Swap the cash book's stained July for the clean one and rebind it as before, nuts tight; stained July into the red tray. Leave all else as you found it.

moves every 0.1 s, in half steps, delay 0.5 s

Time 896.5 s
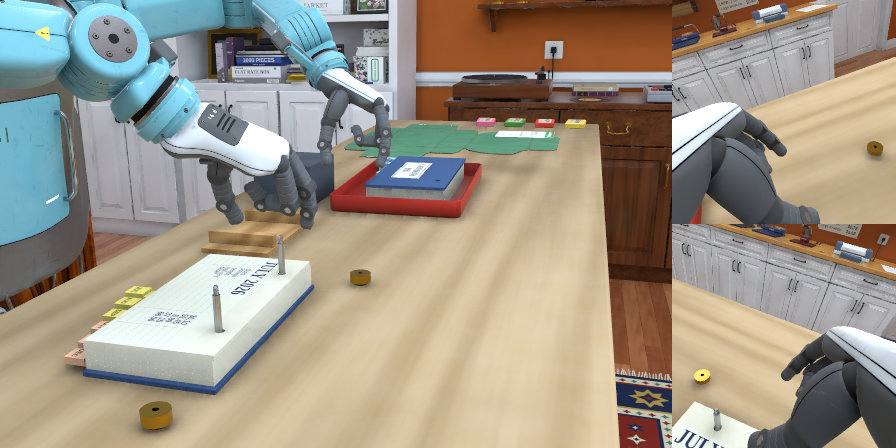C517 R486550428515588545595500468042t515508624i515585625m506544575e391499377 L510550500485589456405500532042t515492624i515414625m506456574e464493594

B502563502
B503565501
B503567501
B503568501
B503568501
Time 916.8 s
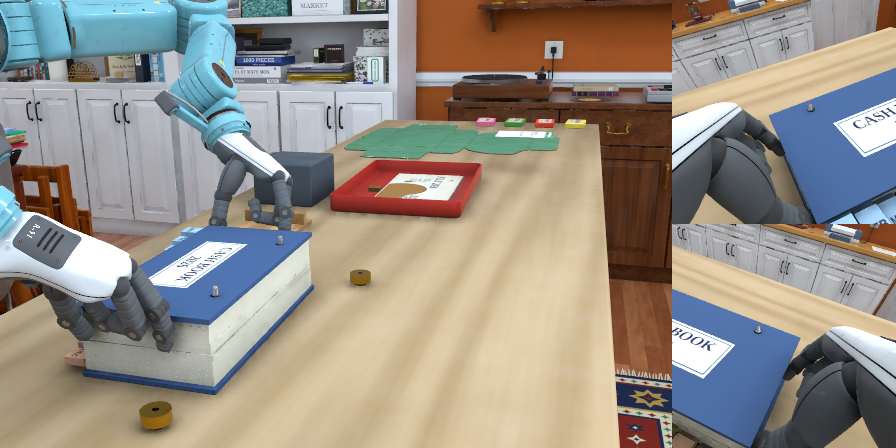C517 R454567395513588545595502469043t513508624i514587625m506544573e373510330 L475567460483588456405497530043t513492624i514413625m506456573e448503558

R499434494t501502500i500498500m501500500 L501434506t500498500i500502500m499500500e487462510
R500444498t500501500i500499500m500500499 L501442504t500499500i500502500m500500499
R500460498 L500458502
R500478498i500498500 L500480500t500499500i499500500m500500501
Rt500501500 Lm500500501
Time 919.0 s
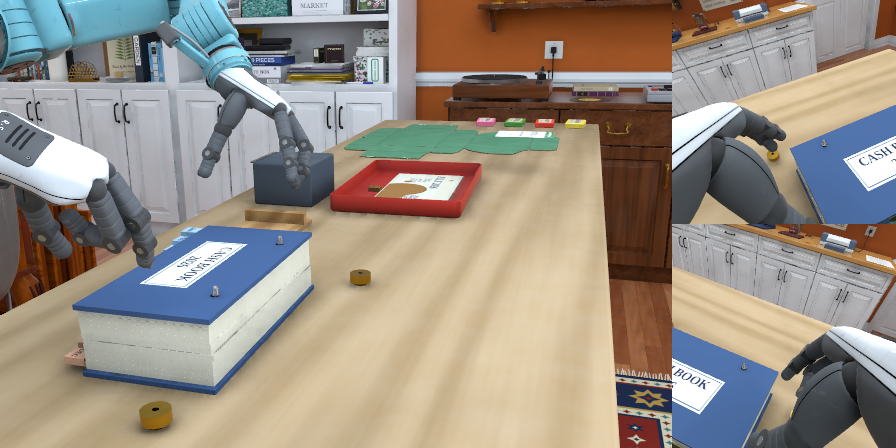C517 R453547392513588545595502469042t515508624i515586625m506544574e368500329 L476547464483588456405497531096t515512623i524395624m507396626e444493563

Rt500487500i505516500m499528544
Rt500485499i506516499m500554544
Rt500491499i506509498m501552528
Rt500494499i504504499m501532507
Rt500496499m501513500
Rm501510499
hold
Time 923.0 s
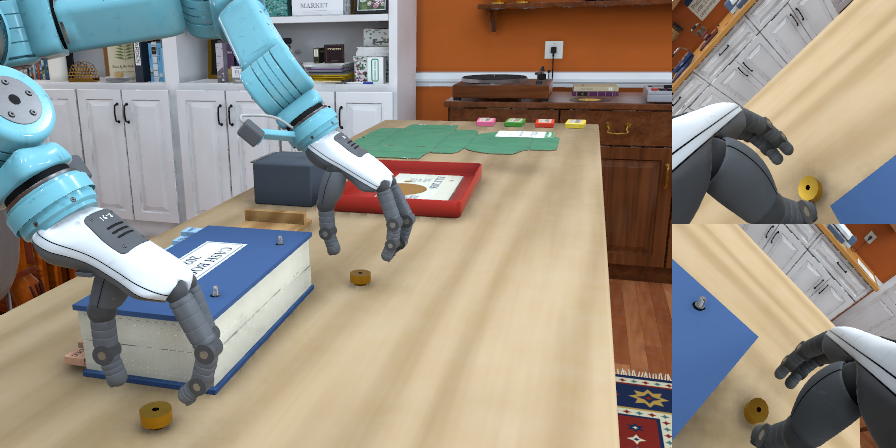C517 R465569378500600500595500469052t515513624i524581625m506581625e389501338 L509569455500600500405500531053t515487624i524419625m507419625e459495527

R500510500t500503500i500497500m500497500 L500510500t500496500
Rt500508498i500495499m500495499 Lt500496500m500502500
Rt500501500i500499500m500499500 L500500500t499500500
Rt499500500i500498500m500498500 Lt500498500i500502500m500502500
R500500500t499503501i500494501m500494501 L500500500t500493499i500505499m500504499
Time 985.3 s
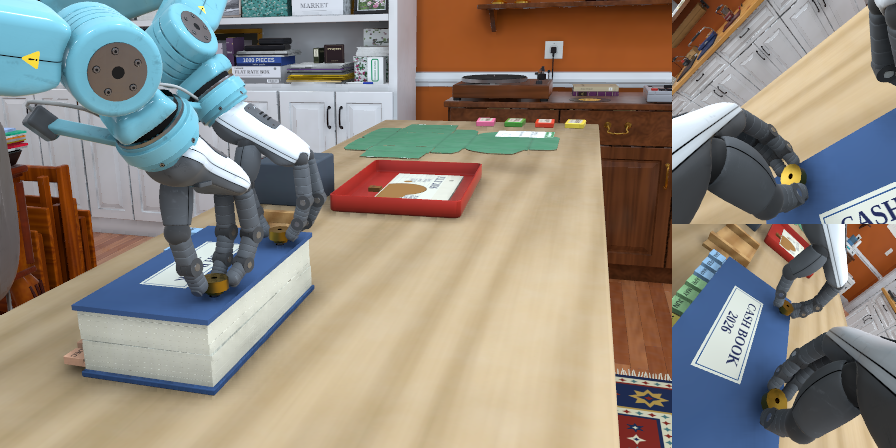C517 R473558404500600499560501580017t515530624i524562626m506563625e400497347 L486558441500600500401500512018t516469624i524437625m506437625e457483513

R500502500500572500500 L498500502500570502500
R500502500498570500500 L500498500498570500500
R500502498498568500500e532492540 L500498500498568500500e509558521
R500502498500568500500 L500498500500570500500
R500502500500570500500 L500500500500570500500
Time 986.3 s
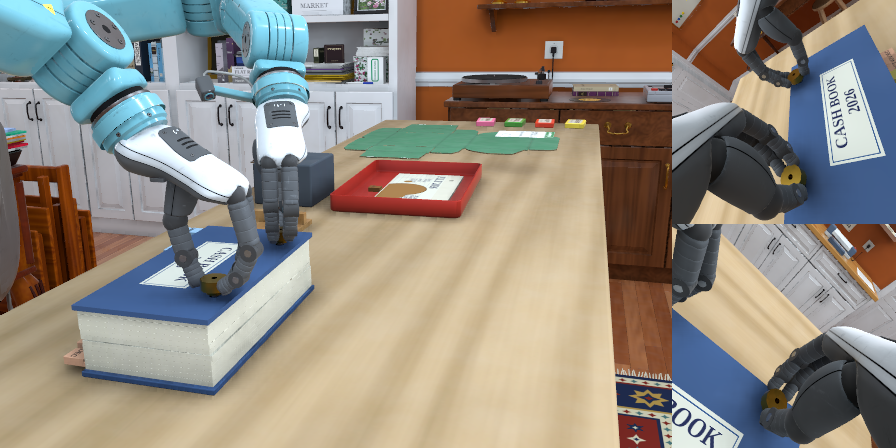C517 R473558404500600500592500460017t515530624i524562625m506563625e407485357 L486558442500600500489500599017t515469624i523438625m506437625e459495531

R500502500500570500500t503514496i498493497 L500498500502570498500
R498502500500558500500t503515496m500494498e519512544 L500498500502560500500
R498502500500542500500 L500500500502544500500
R500500500500524500500i499492498 L500500500500524498500
Rt501513496i499493498m500495498 L500498500500510498500t500488497i499507498m500505499
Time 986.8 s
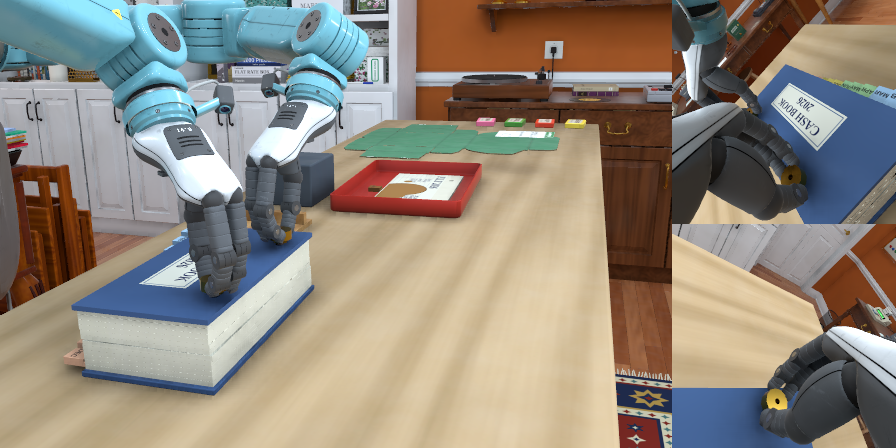C517 R474558404500600499548499412018t515529624i524561625m506563625e416486371 L486558442500600500552501586017t515470624i523438625m506437625e461506520

Rt501505499i500497499m500498499 Lt500495499i500503499m500502499
Rt500499500i499500500m499500500 L500500500502500500500t500501500i500499500m500499500
Rt500499500i500501500m500501500 L500500500
Rt500499500i500502500m500502500 Lt500501500i500498500m500498500
Rt500498500i500503500m500503500 Lt500502500i500498500m500498500
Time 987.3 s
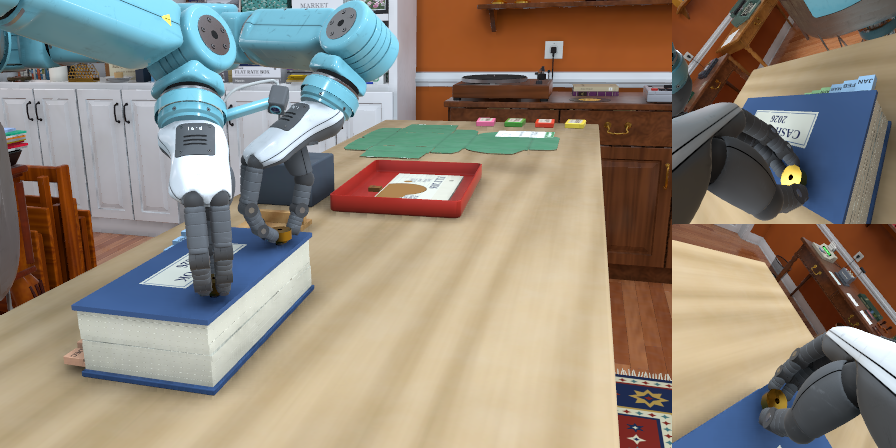C517 R474558404500600499510499400018t516530624i524562625m507563625e420490381 L486558441500600499581501558018t516470624i523438625m506437625e459508503

Rt500496500i500505500m500505500 Lt500504500i500495500m500495500
Rt500495500i500506500m500505500 Lt500505500i500494500m500495500
Rm500504500 Lt500503500i500495500
hold
Rt499500500i500501500 L500500500500498500500m500499500
R500500500500490500500 L500500500500488500500
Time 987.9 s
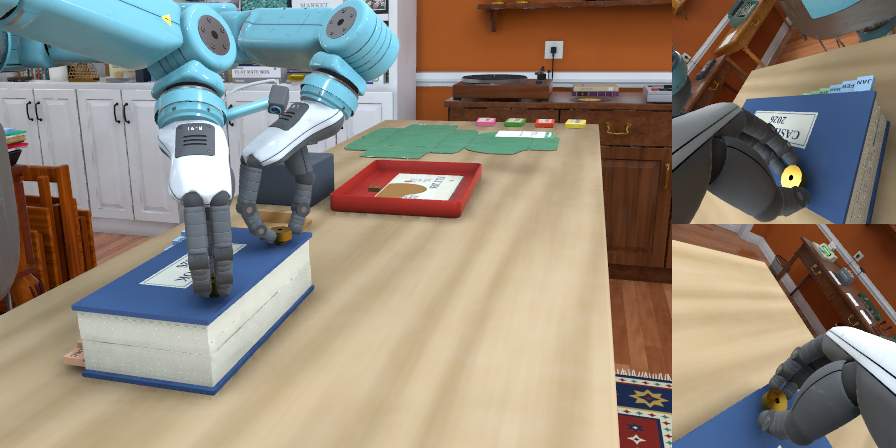C517 R474558404500600499510499400024t516527624i524565625m506566625e420490381 L486558441500600500582500558024t515473624i524435625m506434625e459508502

R500500500500474500500 L500500500500474500500e506492540
R498500500500454500500 L500500502500456500500
R498500500500440500500 L500498502500440500500
R498500500500432500500 L500500500498432500500
R500500500500430500500e472482450 L500500500498430500500e497482575
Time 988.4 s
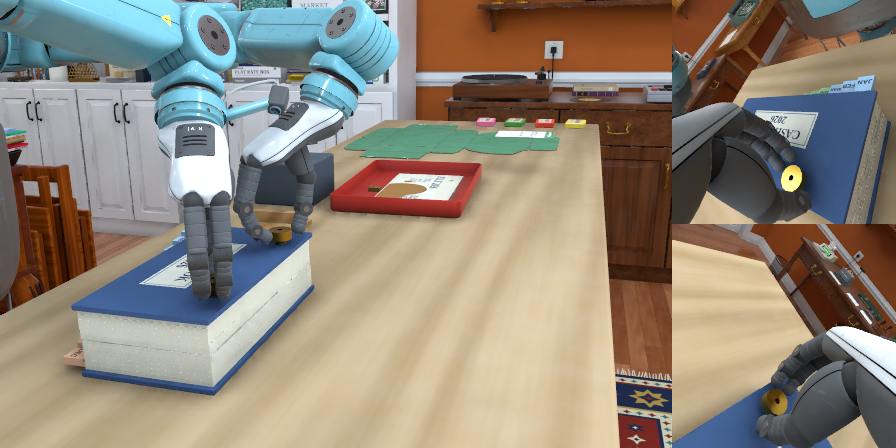C517 R474558404500600499511499401033t515523624i524570625m506571625e420490381 L486558441500600500581500559032t515477624i524430626m506430625e459508502

R500500500500430500500 L498500500498430500500
R498500500500432502500 L498498500498430500500
R498500498500432502500 L498500500498430502500
R500500498502430500500e464498449 L500500498500430502500e491442520
R500500498502432500500 L498498498500430500500
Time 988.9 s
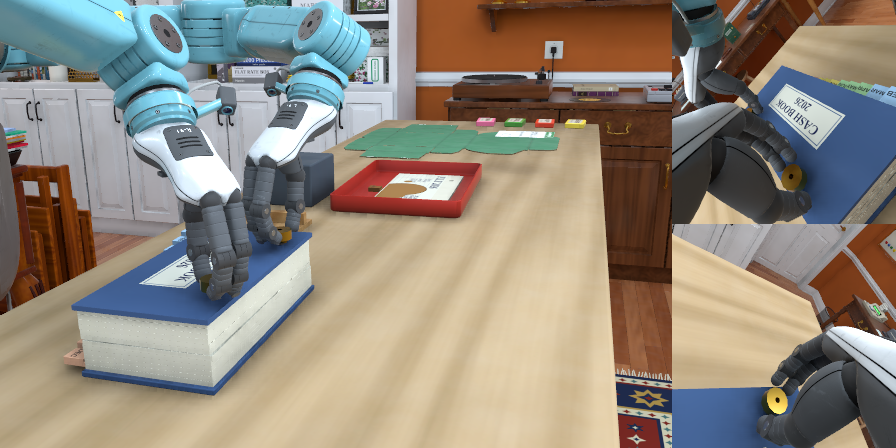C517 R473558404500600499557499418033t515523624i524570625m506571625e416487372 L486558442500600500543500590033t515477624i524430626m506429625e461506519

R500500498500434500500 L498498498498432500500
R500500500500432500500 L498500500498432502500
R500500500500430502500e473506470 L500500500500430502500
R500500498500430502500 L500500498500428500500
R500500498500430500500 L502498498500428500500
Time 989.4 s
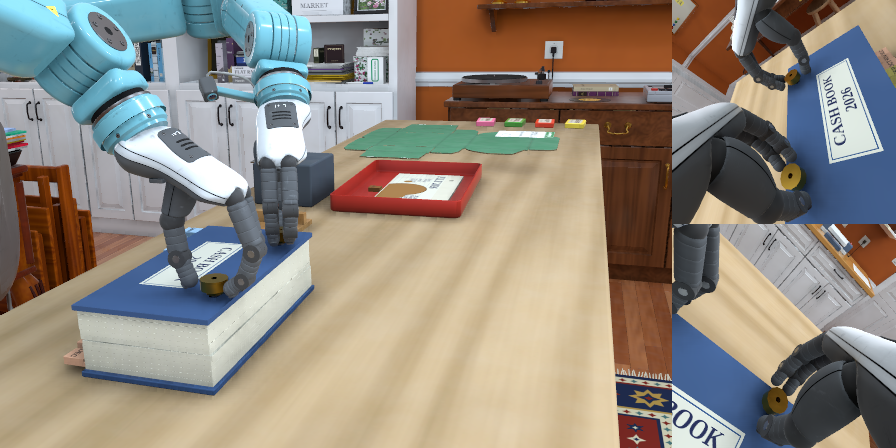C517 R473558404500600499595499469033t515523624i524570625m506571625e407485358 L486558442500600501480499598033t515477624i524430626m506429625e459496531

R502502498500432500500 L502500498498430500500
R504500497500434500500 L500500498500432500500
R502500500500432500500 L500500498500432500500
R498500500500430500500 L500500500500430500500e497492442
R498500500500428500500 L500500500500430500500
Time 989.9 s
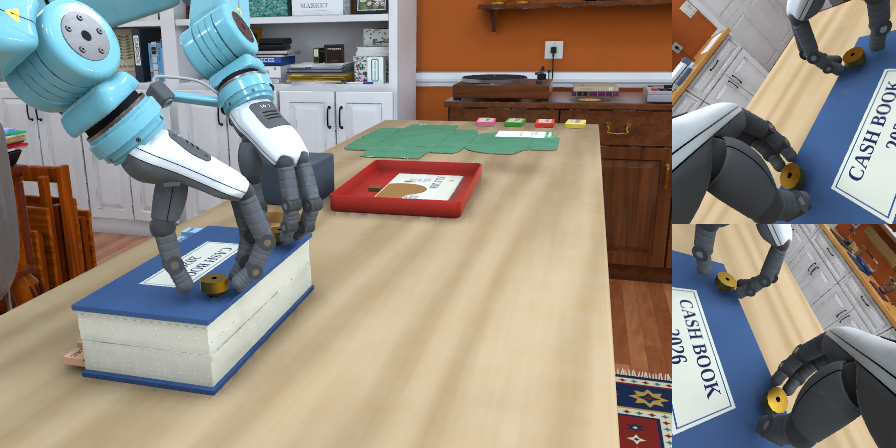C517 R473558404500600499595501532033t515523624i524570625m506571625e400487349 L485558442500600501425500567033t515477624i524430626m506429625e457483526

R500500500500428500500 L500500498500430500500
R502500500500428500500e536530535 L500500498500430500500
R500502500500428500500 L500500500500430500500
R500500500500430500500 L500500500500432500500e488510437
R502500500500430500500t500501500 L500502498500432500500t500499500i500501500
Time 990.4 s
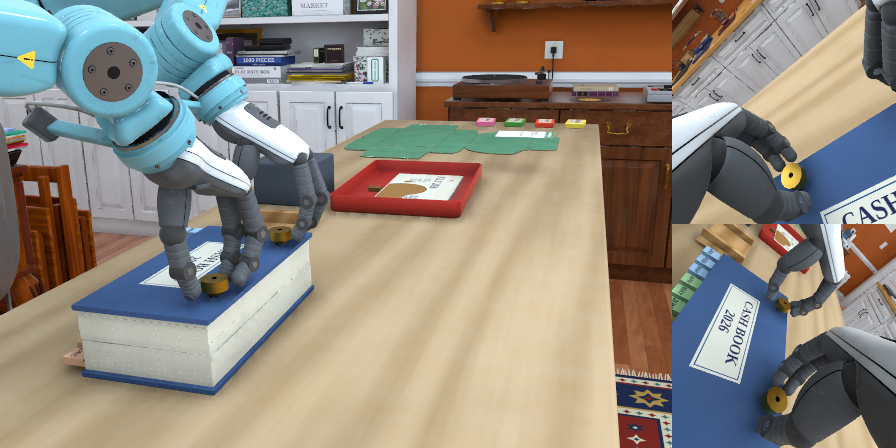C517 R473558403500600499558501581033t515523624i524570625m506571625e400497347 L486558441500600500400500509033t515477624i524430626m506429625e457482514

R502500500498438500500t500506500i500494500m500494500 L500500498502440500500t500494500i500505500m500505500
R500500502498452500500t500510500i500490500m500490500e533496558 L500500500502454500500t500490500m500510500
R498500500498472500500t500504500i500498500m500499500 L500500500500472500500t500495500i500506500m500507500
Ri500499500m500499500 L500500500t500496500i500506500m500501500
R500500498500498500500t501504499i500497499m500498499 L500500500500498500500t500498499i500502499m500501499
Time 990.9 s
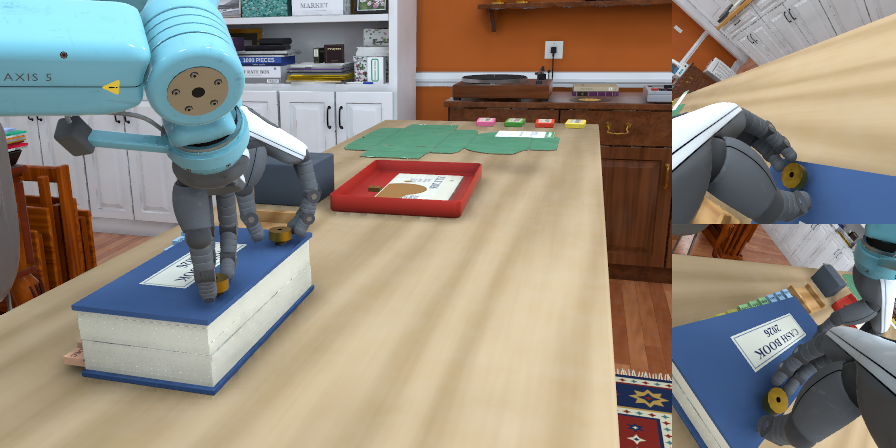C517 R473558403500600500496500600033t515523624i524570625m506571625e409506356 L486558441500600500415500447033t515477624i524430626m506429625e455485498

Rt501510497i499493498m500494498 Lt501492498i499504499m500504499
Rt501516495i499491497m500492497 Lt501489497i499505498m500506498
R500500500500510498500i499492498 L500502498500510500500t501493498i499504499m500504499
R500502500500524498500t502514496 L500502498500524500500t501492498
R500502500500540500500 L500502500500542500500t501491497i499505498m500504498
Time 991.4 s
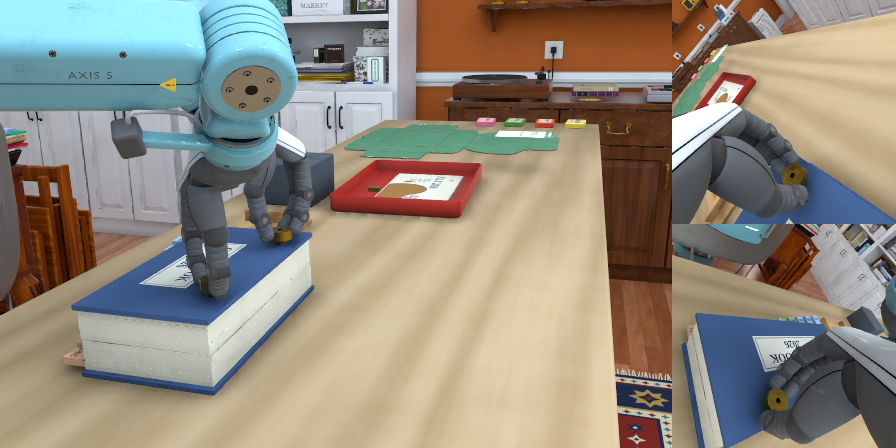C517 R473558403500600500467500594022t515528625i524565625m506566625e417506368 L486558441500600500435500424020t515470625i524435626m506435625e453488489

R500502500500558500500 L500502500500558500500t501490497i499506498m500505498
R500502498500568500500i498493498e454486436 L500502500500568500500t501488497i499507498m500506498e510478553
R500502498502570500500 L500502500500570500500t500491498i499505499m500504499
R500502498502570500500 L500500500498570500500
R500502498500570500500 L500502500500570500500e507488562
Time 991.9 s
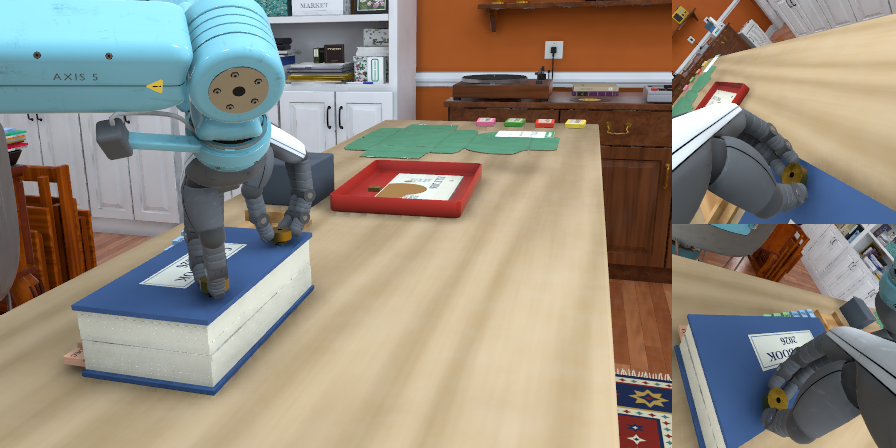C517 R473558404501600500478500598018t514531624i524563625m507564625e415506365 L486558441500600500427500432018t516469624i524435626m506436625e454487491

R500502498500570500500 L500502498500568500500t501490497i499506498m500506498
R500502498500570500500e476444486 L500502498500568500500t501491497m500505498
R500502500500570500500 L500502500500568502500
R500502500502568500500 L498500500500568502500t501490497e502506556
R498502498502568500500e497464509 L498500498498568500500t501488496i499507498m500506497
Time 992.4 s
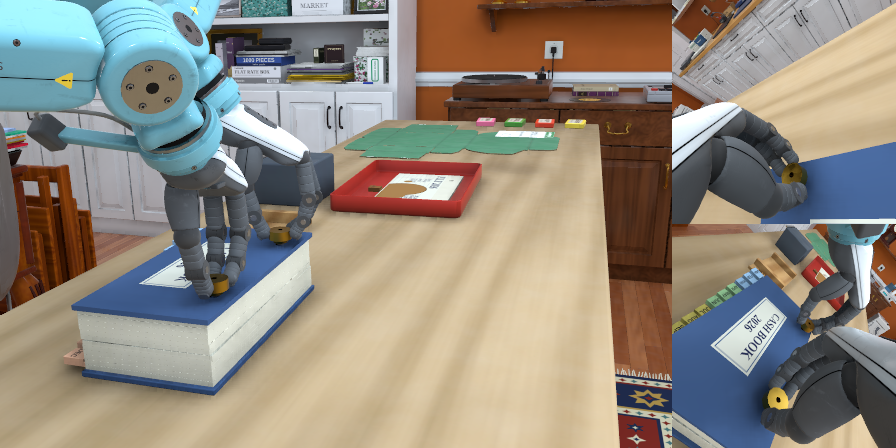C517 R473558404500600500539500592018t515531624i524563625m507564625e404503350 L486558441500600500401500488018t515468624i524435625m506436625e456483505

R498502498500570502500 L498500498498570500500t501489497m500506498
R500502500500572502500 L498502498500570502500t501488497m500507498e499504533
R500500500500572500500 L498502500500570502500t502488496
R500500500500570498500 L498500498500568500500
R500502500500570500500 L500500498500566500500m500508497e509554521
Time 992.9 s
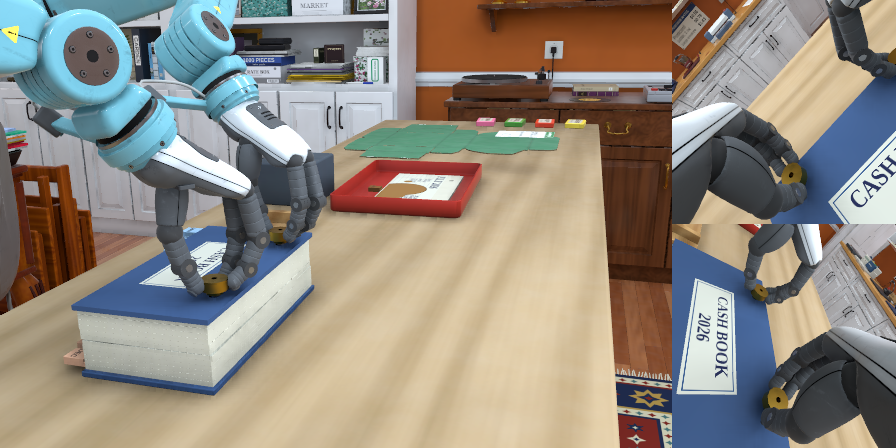C517 R473558404501600499583500556018t515531624i524563625m507563625e399488348 L486558442500600501410500544018t515468624i524435625m506436625e457483521

R500502500500570500500 L500500498500568500500
R502500500500570500500 L498500500500570502500
R500500498500570500500 L498500500500570502500
R500500498500570500500 L498500500500572502500
R500500500500570500500e535506555 L498500500500572500500
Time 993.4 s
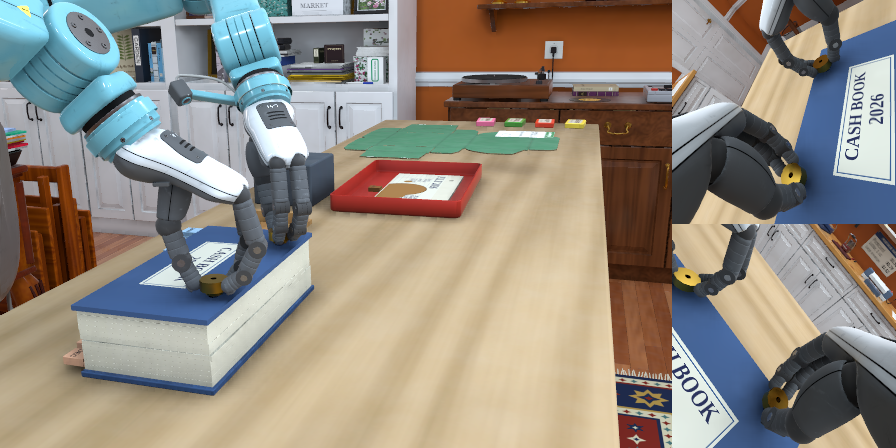C517 R473558404501600500599499489018t515531624i524564625m507564625e402485353 L486558442501600500460500592017t515468624i524435625m506436625e457486530

R500500500500570500500 L498500500502572500500
R500500500498570500500 L498500500502570500500
R500500500500570500500 L498500500502570500500
R500500500500562500500e521514545 L496500501502564500500
R500500500500548500500 L496500501502552500500
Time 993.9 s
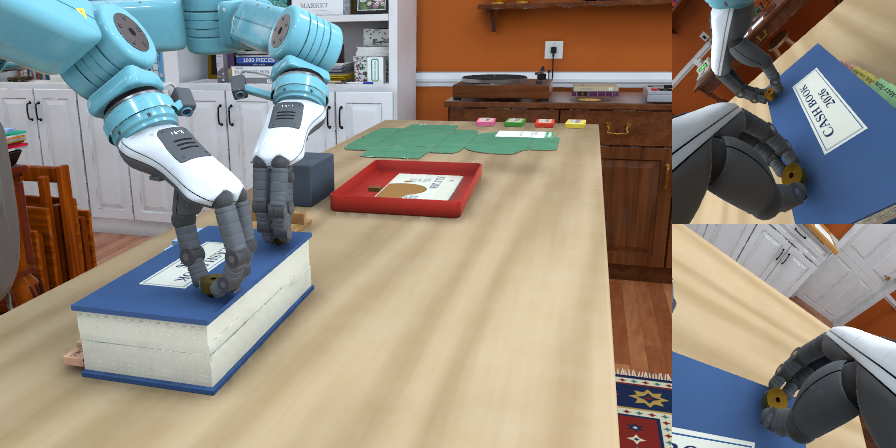C517 R473558404501600500573500431018t515531624i524563625m507563624e411485364 L486558442500600500523500597017t515468624i524436625m506437625e460502527

R500500500498532500500 L498500500502534500500
L498500502502516500500
R500500500500504500500t501508498i499496499m500497499 Lt501492498i499503499m500503499
Rt500501500i500499500m500499500 Lt500499500i500501500m500501500
Rt500499500i500501500m500501500 Lt500501500i500499500m500499500
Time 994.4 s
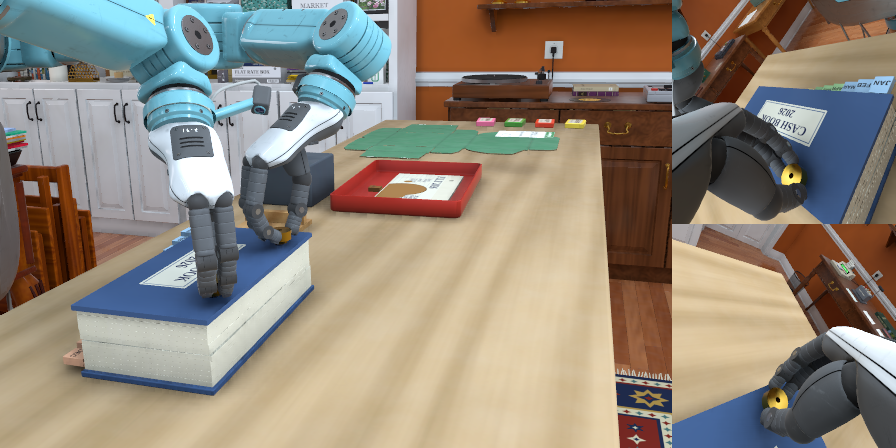C517 R473558404500600500520500402018t515531624i524563625m507563624e419489378 L486558441500600499575501566017t515469624i524436625m506437625e460508509

Rt500499500i500502500m500502500 Lt500501500i500498500m500498500
Rt500498500i500502500m500502500 Lt500501500i500497500m500497500
Rt500498500i500503500m500503500 Lt500502500i500497500m500497500
Rt500495500i500505500m500505500 L500500500t500505500i500496500m500494500
hold
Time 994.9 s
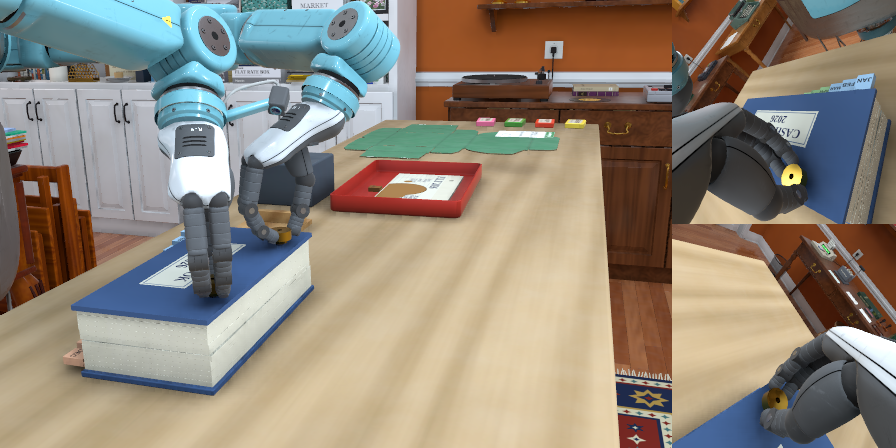C517 R473558404500600500509500400020t515529624i524564625m507564625e420490381 L486558441500600499582501558019t515471624i524436625m506437625e459508502

Lm500497500
hold
R500500500500492500500 L500500500500494500500i500499500
R500500500500480500500 L500500500500480500500e505492532
R500500498500464500500 L500500502500462500500
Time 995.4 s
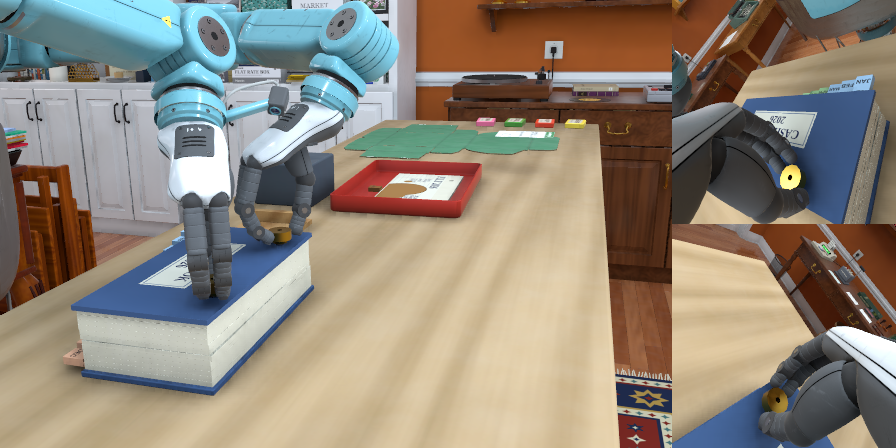C517 R473558404500600500509500400029t515525624i524569625m507569625e420490381 L486558442500600500582500558029t514475624i524431625m506431625e459508502

R500500500500446500500 L500500502500446500500
R498500500500434500500e474478451 L500500500500434500500
R498500500500430500500 L500500500500430500500
R498500498500430500500 L498498500498430500500e496476569
R500500498500430500500 L498500500498430500500
